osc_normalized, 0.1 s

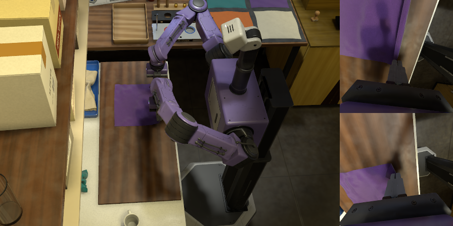R 343 -267 45, 0 0 -100, -100 3 0, 2. L 345 -72 44, 0 0 -100, -100 2 0, 2. Base. Camera 494 979 1540, -11 -58 -81, -99 10 6

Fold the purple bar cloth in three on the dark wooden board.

[0.022, -0.001, 0.021, 0.000, 0.000, 0.000, 0.93, 0.022, -0.001, 0.021, 0.000, 0.000, 0.000, 0.94, 0.000, 0.000, 0.000]
